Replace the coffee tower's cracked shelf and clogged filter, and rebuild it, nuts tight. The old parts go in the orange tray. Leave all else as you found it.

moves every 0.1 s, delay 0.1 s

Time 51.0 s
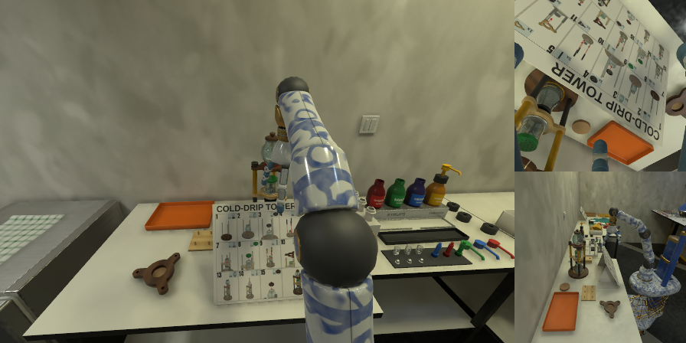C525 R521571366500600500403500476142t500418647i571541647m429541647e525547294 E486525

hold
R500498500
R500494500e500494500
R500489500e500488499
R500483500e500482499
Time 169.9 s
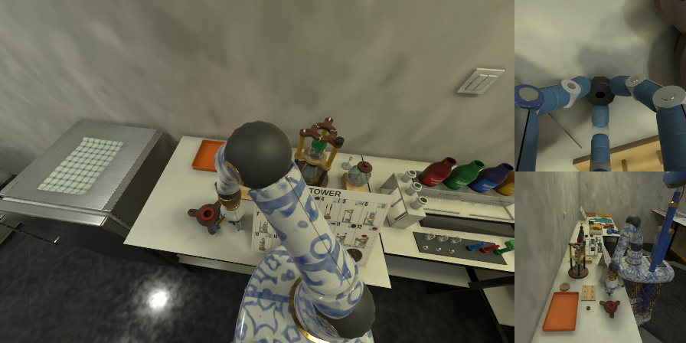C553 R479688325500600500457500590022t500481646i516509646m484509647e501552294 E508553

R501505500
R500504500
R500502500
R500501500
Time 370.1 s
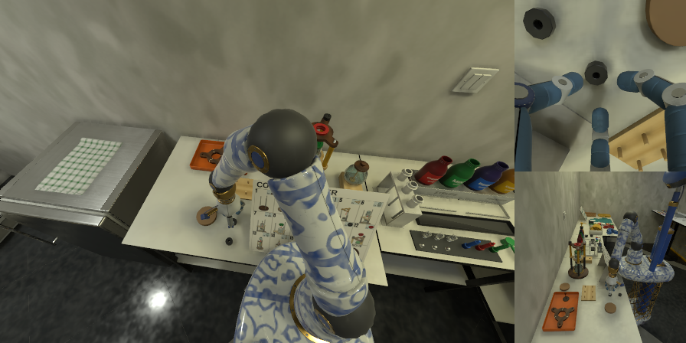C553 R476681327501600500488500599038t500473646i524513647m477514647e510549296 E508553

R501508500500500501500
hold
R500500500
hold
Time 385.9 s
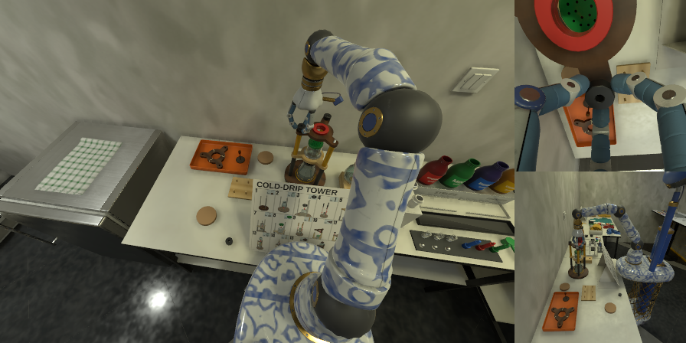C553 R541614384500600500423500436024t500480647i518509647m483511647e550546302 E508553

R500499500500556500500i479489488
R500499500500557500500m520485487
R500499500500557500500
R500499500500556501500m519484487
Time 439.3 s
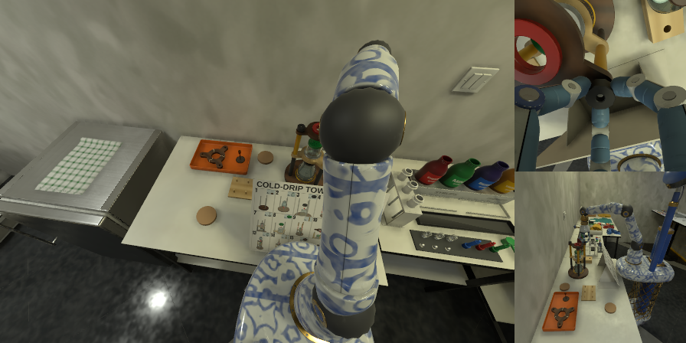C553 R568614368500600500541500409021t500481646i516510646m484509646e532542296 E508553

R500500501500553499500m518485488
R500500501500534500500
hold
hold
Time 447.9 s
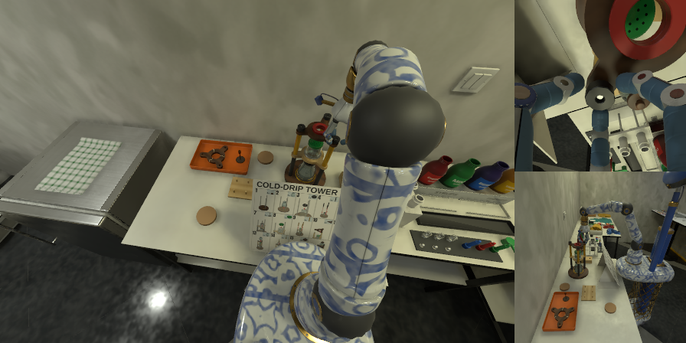C553 R568615369500600500581500559035t500474646i522513646m478513647e541539292 E508553

R500500500500444500500
R500499500500443501500
R500499500500444500500
R500500500500444500500
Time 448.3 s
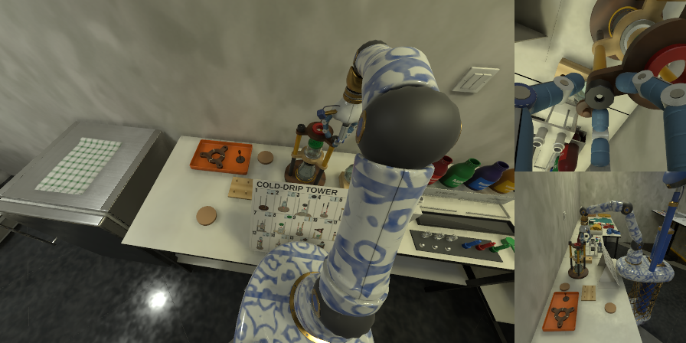C553 R568615369500600500512500599035t500474646i522513646m478513647e544539292 E508553

R500500499500444500500
R501500500500444500500
R500500500500444500500
R500500500500443500500e502500500
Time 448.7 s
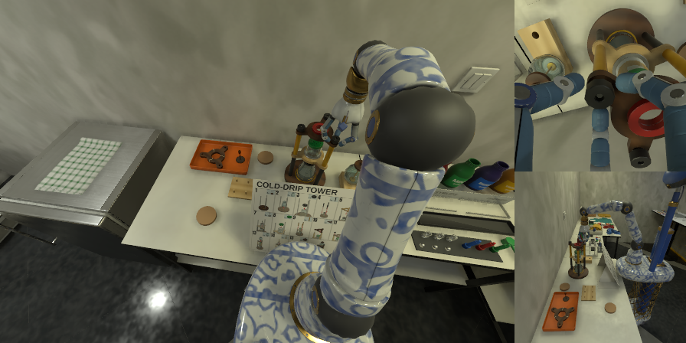C553 R568615369500600500436500577035t500474646i522513646m478513647e546538291 E508553

R500499500500443500500
R500499500500444500500
R500500500500444500500
R500500500500444500500t500502500i498499500m502499500
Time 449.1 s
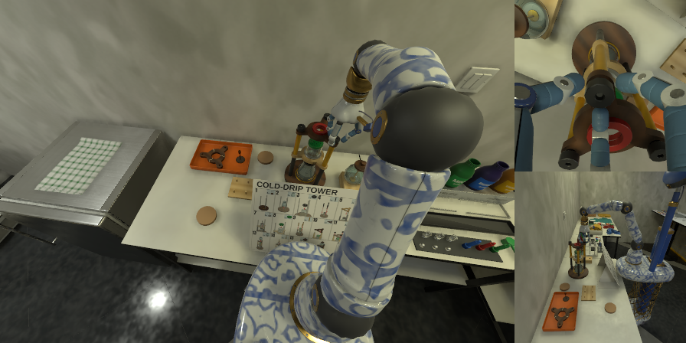C553 R568615369500600500400500505035t500474646i522513646m478513647e548538290 E508553

R500500500500444500500t500504500i496498500m504497500
R500499500500448500500t500504500
R500499500500467500500t500504500i496498500m504497500
R500500500500491500500t500504500i496498500m505498500
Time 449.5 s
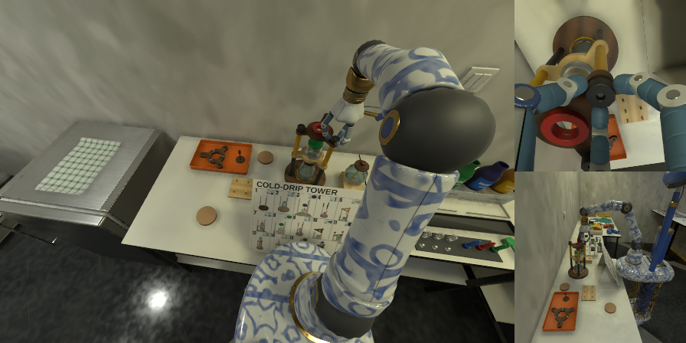C553 R568615369500600499424500435028t500478646i519511646m481510647e551538290 E508553

R500500500500521500500t500504500i501500500m505498500
R500500500500544500500t500501500i499499500m501499500
R500500500500555500500t500512494i484491491m515490491
R500501499500557500500t500523487i470483480m528482479
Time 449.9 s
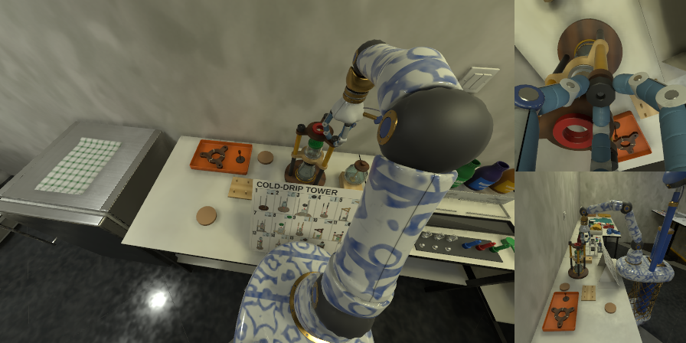C553 R568615369500600500406500467025t500480647i519511647m484510647e550538290 E508553

R501500499500557500500t500531480i463479469m535478468
R500499499500557500500i465479471m534478469
R500499499500557500500
R500499499500557500500i467479472m534478470
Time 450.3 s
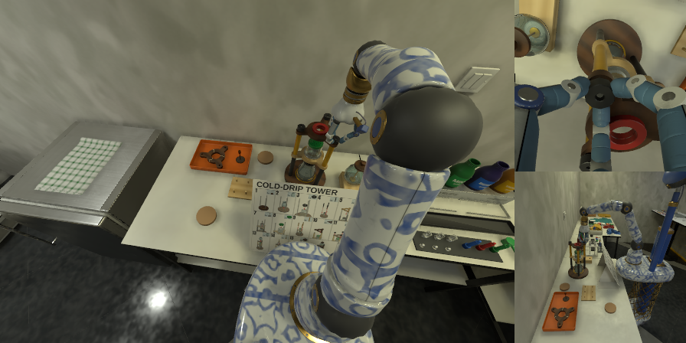C553 R568615368500600500408500538020t500481646i515510645m486510646e548538290 E508553

R500499499500557500500
R499499499500557500500
R499499500500557500500e490501503
R499499500500557500500
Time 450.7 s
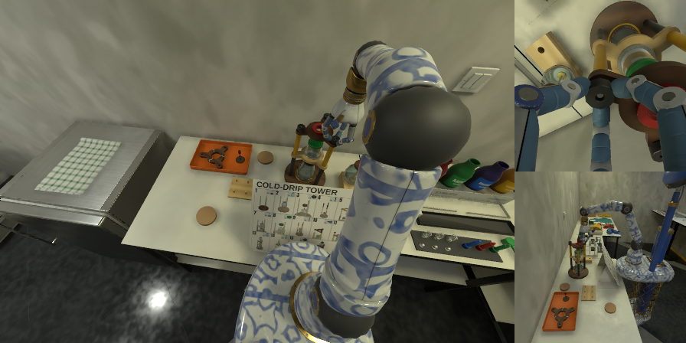C553 R568615368501600500476500597020t500482646i515511645m486510646e546538291 E508553

R499499500500558500500
R499499500500553500500i467478472m533477470
R499499500500534500500
hold
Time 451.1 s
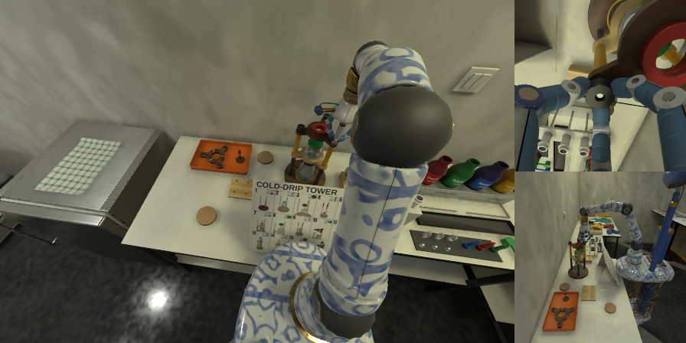C553 R568615368501600499551500586020t500482646i515511645m485509646e542539292 E508553

hold
hold
R499499500500510500500
R500499500500520500500
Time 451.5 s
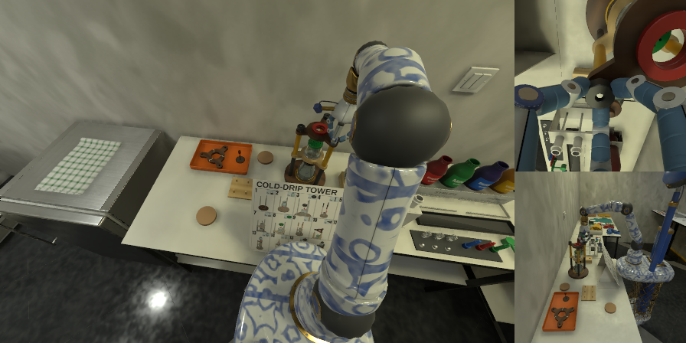C553 R568615368501600500556500583020t500481646i515511645m485509646e542539292 E508553

R500499500500524500500
R500499500500524500500
R500500500500524500500t500525485i473480479m528479477
R500500500500524500500t500521489i477482484m524480482
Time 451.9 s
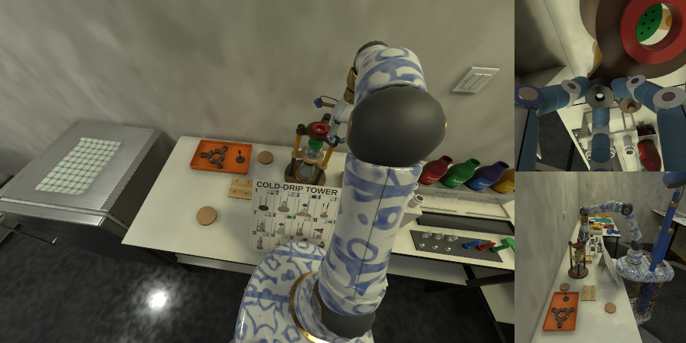C553 R568615368500600499581500558020t500481646i515511645m485509646e541539293 E508553

R499499500500524500500t500522488
R499500500500524500500i477483484m524481482
R499500500500525500500t500525485i474481480m527479477
R499500500500525500500t500528483i470480476m530478473
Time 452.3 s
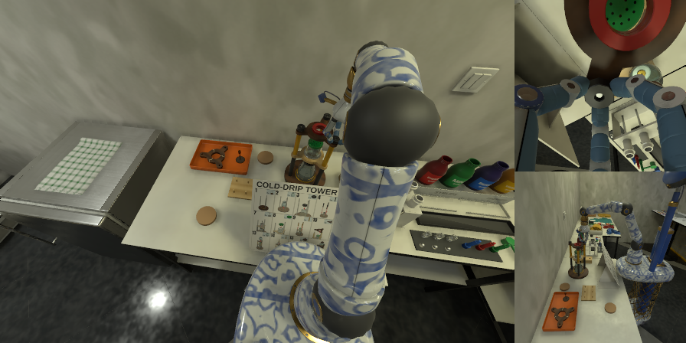C553 R568615368500600500596500526021t500481646i515510645m485509646e540539293 E508553

R499500500500524500500t500525485i474481480m527479477
R499500500500524500500t500528483i471479477m530478474
R499500500500525500500t500530481i468478473m533476470
R499500500500525500500
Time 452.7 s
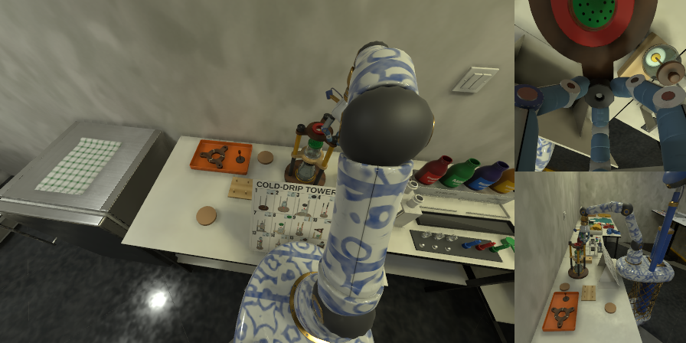C553 R568615368500600500600500491020t500481646i515510645m485509646e538540293 E508553

R499500500500524500500
R499500500500524500500e493502503
R499500500500525500500
R499500501499525500500
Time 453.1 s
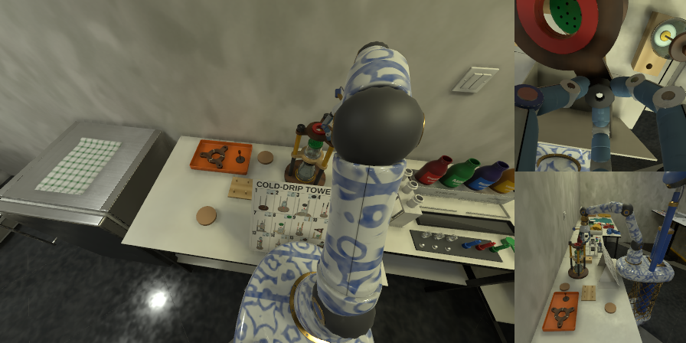C553 R568615368500600500590500456020t500481646i516509645m486509645e536540294 E508553

R499500501499525500500
R499500501500524500500m531474471
R499500501500525500500
R499500501500524500500
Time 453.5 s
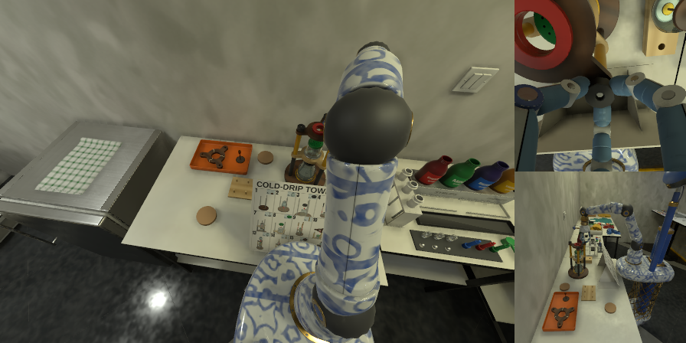C553 R568615368500600500572500431020t500481646i517509645m487510645e534541295 E508553

R499500501500518500500i466481473m529473471
R500500501500512500500
R500500502500509500500i464483473m527471471
R500500502500509500500
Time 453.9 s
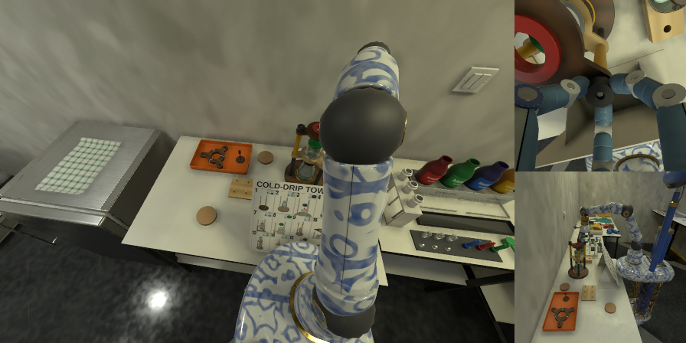C553 R568615368500600500550500414020t500481646i518507646m488511645e533541295 E508553

R500500502500509500500
R500500501500509500500
R500500501500508500500i464484473m526470471
R500500501500500500500
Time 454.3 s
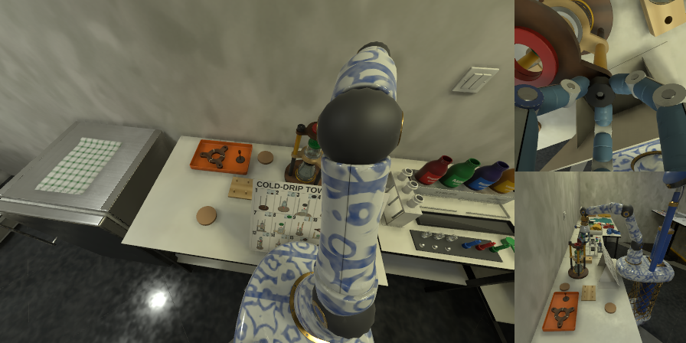C553 R568615368500600500539500408020t500481646i518507646m488511645e532541295 E508553

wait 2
Ri464485474m526469471
hold
R500500500
Rt501531480
hold
Rt501531480i464486474m525468471
hold
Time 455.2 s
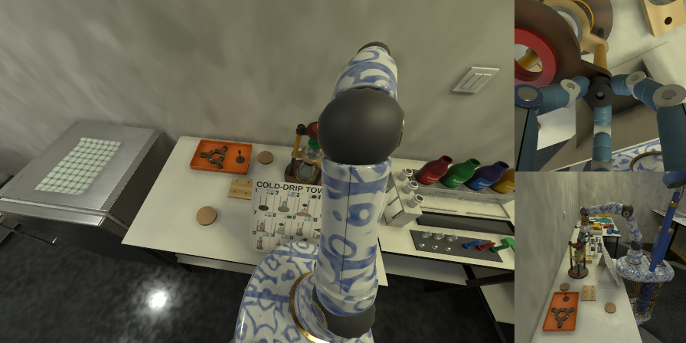C553 R568615368500600500541500409020t500481646i517508646m488510645e532541295 E508553

R500500500500500500500t501517492i480492490m518484487
Rt500501500i500499500m501500500
R500500500500500500500t500499500i501500500m499500500
Rt500498500i500501500m498500500
Rt500498499i500501499m498500499
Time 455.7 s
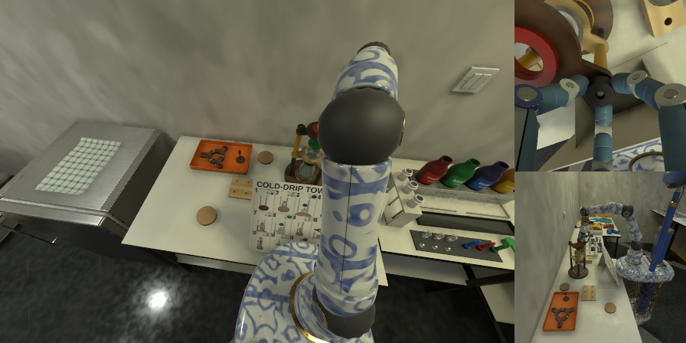C553 R568615368500600500542500409024t500479646i520509646m487512646e533541295 E508553

Rt500498500i501501500m498500500
Rt500495500i504503500m492502500
Ri504504501m490502501
Rm493502501
R500496500i501502500
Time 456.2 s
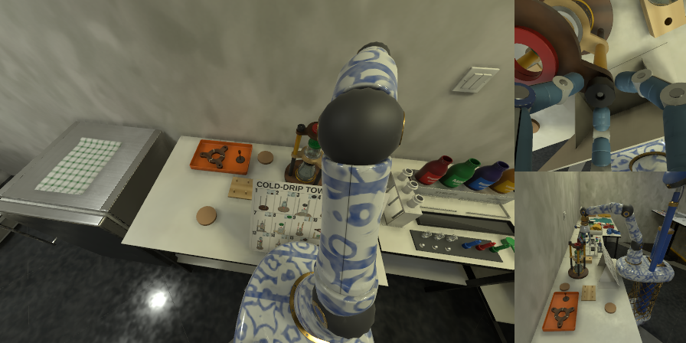C553 R568615368500600500542500409036t500473646i523512646m479513646e533541295 E508553

R500491500i500501500m499500500
R501486500
R503482500
R509482500t500494500i505503500m494503500
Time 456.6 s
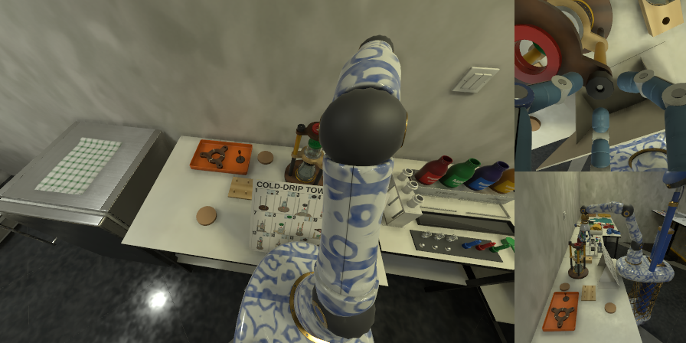C553 R568611368500600500542500409038t500473646i523513646m477514646e533541294 E508553

R516488501t500488500i510506500m489506500
R526498503t500484500i514508500m485508500
R536507505t500484500i515508500m486508500
R543516505i510506500
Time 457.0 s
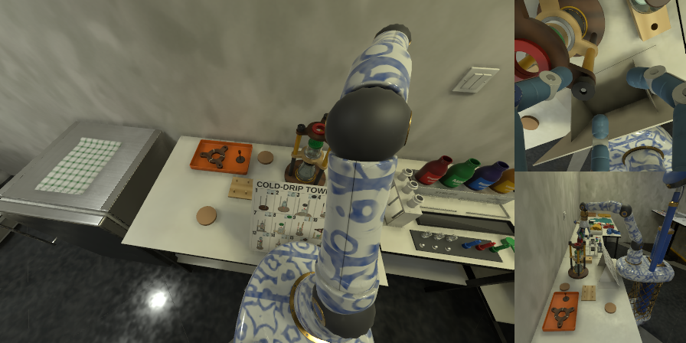C553 R574607368500600500542500409058t500462646i531518647m468518647e536542296 E508553

R545523504
R544529504
R541534505
R537538504
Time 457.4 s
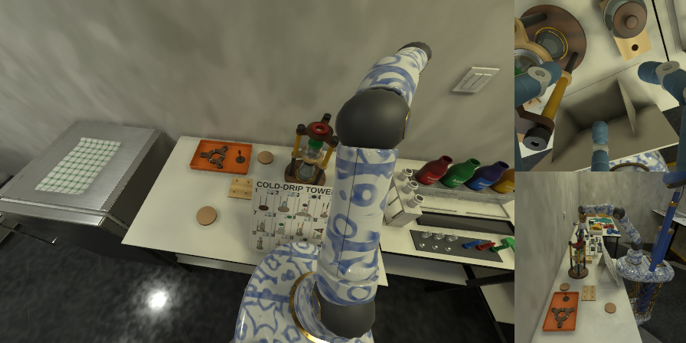C553 R595618371500600499542500409079t500452646i541524647m459524646e543548306 E508553

R533541503
R526542502
R518541502
R510534501
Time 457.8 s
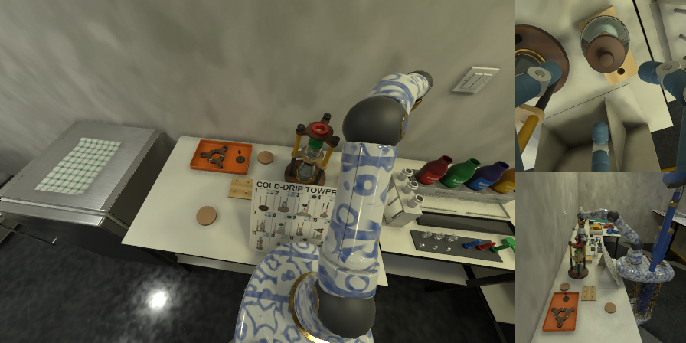C553 R607633372500600499542499409079t500452646i541524647m459524646e551555314 E508553

R505523500
R502512500
R500505500
hold
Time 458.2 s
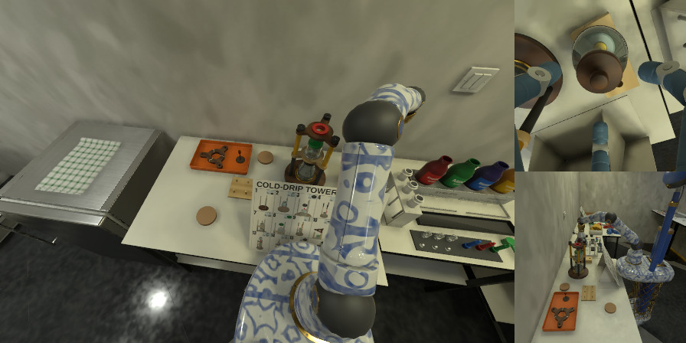C553 R610644372500600500542500409079t500452646i541524647m459524646e553559317 E508553

hold
hold
R500504500
R500510500
R500516499
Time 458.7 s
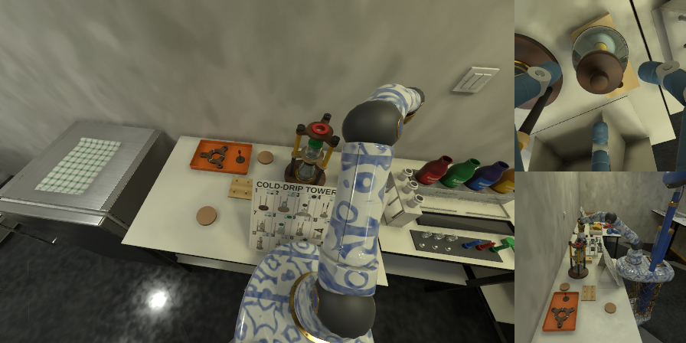C553 R610644372500600500542500409079t500452646i541524647m459524646e553559317 E508553

R500520499
R500522499
R500522500
R500518500
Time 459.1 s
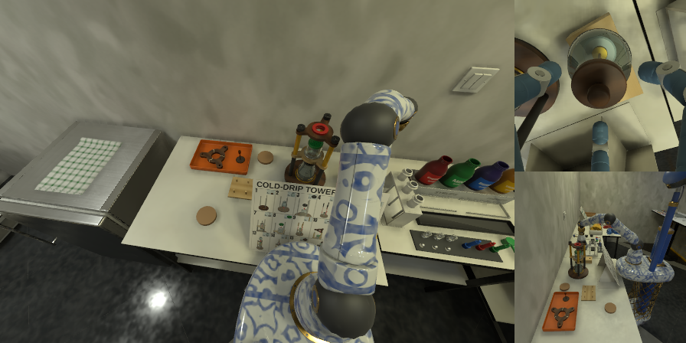C553 R610653371500600500542500409079t500452646i541524647m459524646e554562319 E508553

R500513500
R500507499
hold
R500500500
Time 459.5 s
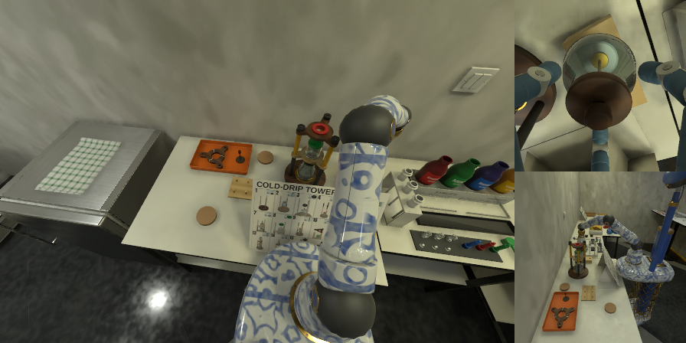C553 R610659371500600500542500409079t500452646i541524647m459524646e554564321 E508553

Rt500503500i498499500m502499500
Rt500505500i496497500m504498500
hold
Rt500505500i496497500m504497500
Rt500505500i496498500m504497500
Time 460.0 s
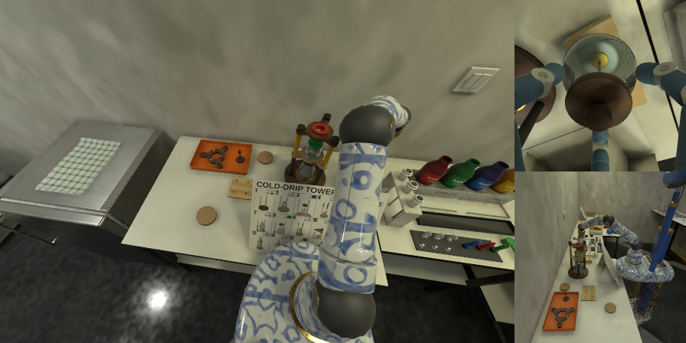C553 R610659372500600500542500409074t500455646i539522647m461523646e554564321 E508553

Ri495498500m504498500
Rt500505500i495498500m504498500
Rt500504500i495498500m504498500
Rt500504500i496497500m504498500
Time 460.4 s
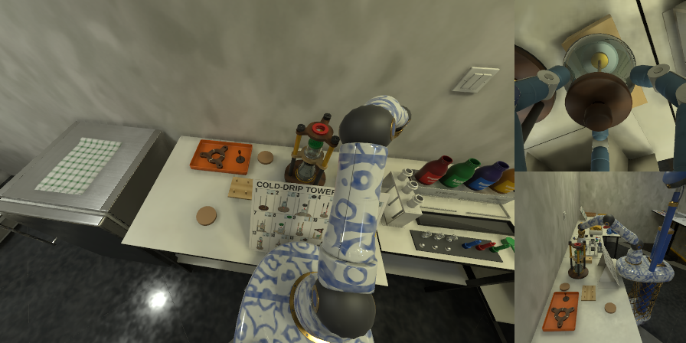C553 R610659372500600500542500409062t500461646i534520647m466520647e554564321 E508553

Rt500504500i496497500m504498500
Rt500504500i496497500m504498500
Rt500499500i495497500m504498500
Rt500499500i499500500m504498500
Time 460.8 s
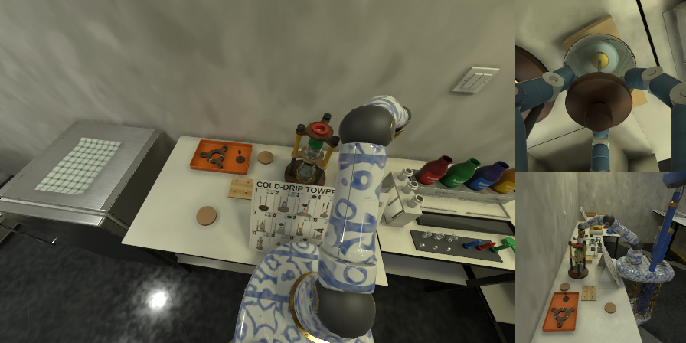C553 R610659372500600500542500409053t500465647i529517647m470517646e554564321 E508553

Rt500501500i498499500m501500500
Rt500512497i486492495m513492495
Rt500522492i474485487m525486488
Rt500528488i466480480m533481481
hold
Ri467481481
Rt500526489
hold
R500498500
R500493500
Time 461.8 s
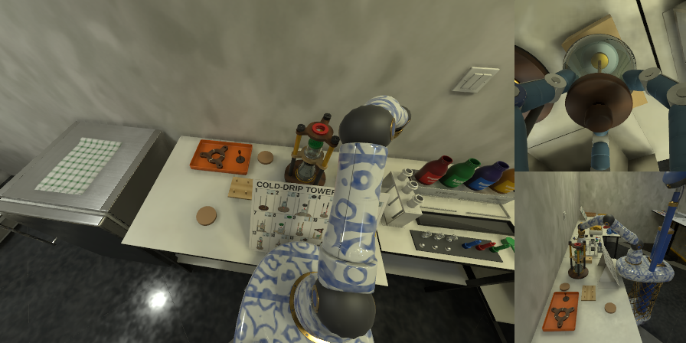C553 R610659371500600500542500409047t500467646i527516646m473516646e554564321 E508553

R500488500
R500483499
R499479499
R499477500
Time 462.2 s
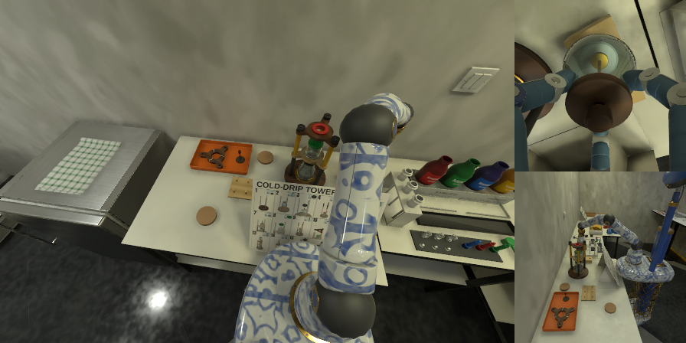C553 R610655371500600500542500409047t500467646i527516646m473516646e554562319 E508553

R500477500
R500474500500498500500
R500469499500497500500
R499461498500496500500
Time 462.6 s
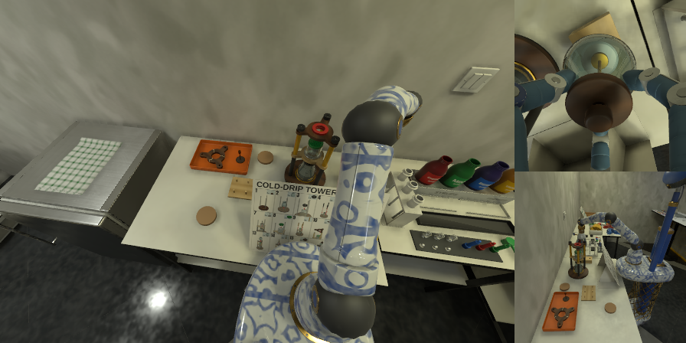C553 R610647371500600500542500409047t500467646i527516646m473516646e553559317 E508553

R498456497500496500500
R496454497500495500500
R494455495500495500500
R493455494500495501500
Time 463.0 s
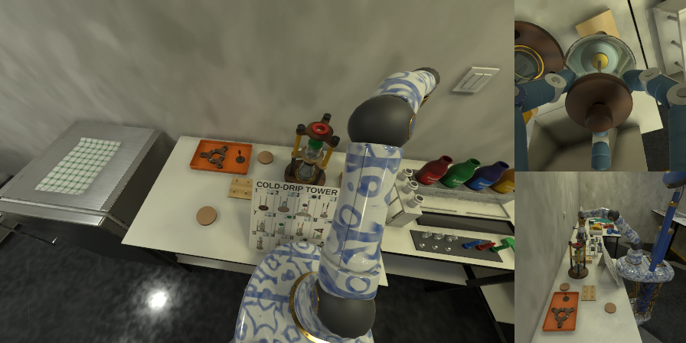C553 R609628371501600500549500413047t500467646i527516646m473516646e553554312 E508553

R492455493499495501500
R490455493499496500500e495491490
R488457492500496500500e493491490
R484458491500495500500e494490488
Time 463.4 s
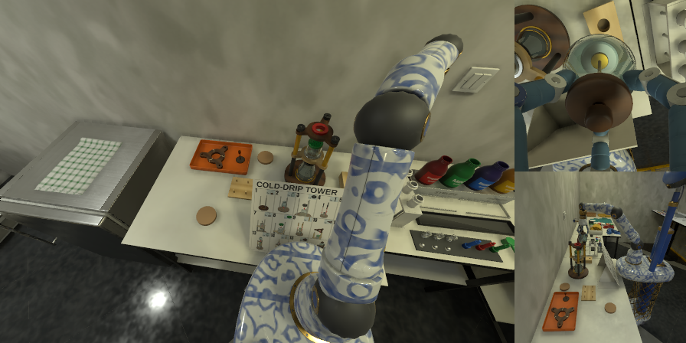C553 R605609368500600500554500416047t500467646i527516646m473516646e551549306 E508553

R482458491500495500500
R479460491500495500500
R477462491499495501500
R473464493499495501500
